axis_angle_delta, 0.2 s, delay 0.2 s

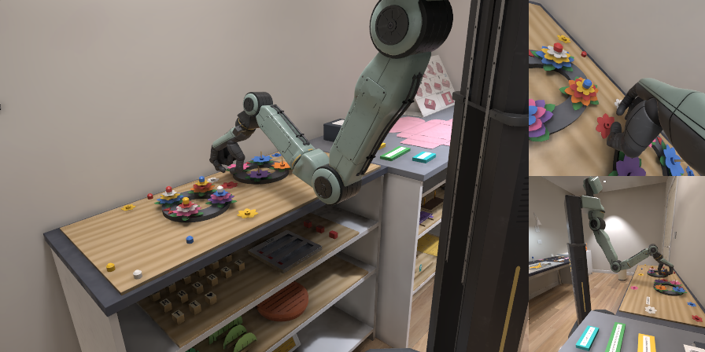R 511 -403 55, -1 0 -100, 86 -51 -1, 7, tips 22 38 129, 24 76 131, 8 52 90, -13 48 79. Base. Camera 323 800 514, 6 -93 -37, -100 -4 -6

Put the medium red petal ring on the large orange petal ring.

position: 0.4 -0.1 -0.3; rotation: -0.48 -0.88 0.01 0.6; gripper: 0.7; thumb: 0.0 0.0 0.0; index: 0.0 0.0 0.1; middle: 0.0 0.0 -0.1; ring: 0.0 0.0 0.0
base: 0.0 0.0 0.0
